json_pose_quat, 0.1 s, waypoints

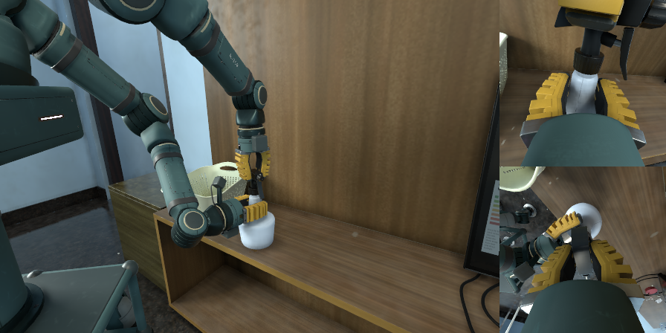R 523 280 199, 0 -2 -100, 95 31 0, 18. L 522 278 112, 81 58 -5, 58 -81 0, 36. Camera 462 -367 411, 8 96 -28, 99 -10 -6
{"right": {"position": [0.523, 0.280, 0.199], "rotation": [0.005, 0.586, 0.810, -0.006], "gripper": 0.018}, "left": {"position": [0.522, 0.278, 0.112], "rotation": [0.209, -0.690, -0.221, -0.656], "gripper": 0.036}}

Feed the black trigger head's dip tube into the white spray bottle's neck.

{"right": {"position": [0.523, 0.280, 0.191], "rotation": [0.001, 0.586, 0.811, -0.003], "gripper": 0.006}, "left": {"rotation": [0.208, -0.692, -0.221, -0.655], "gripper": 0.003}}
